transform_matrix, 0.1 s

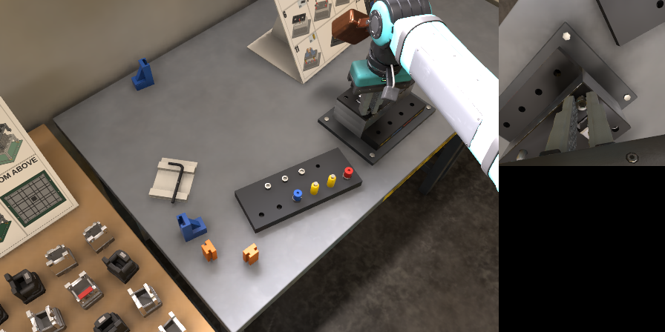R 584 -448 95, 0 1 -100, 70 72 1, 12. Camera 428 200 823, 32 -44 -84, -81 -59 0
matrix: -0.717 0.698 0.004 0.584 0.698 0.716 0.014 -0.448 0.007 0.013 -1.000 0.095; gripper: 0.012

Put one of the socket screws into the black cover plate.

matrix: -0.170 0.985 0.005 0.585 0.985 0.170 -0.001 -0.448 -0.001 0.004 -1.000 0.093; gripper: 0.000
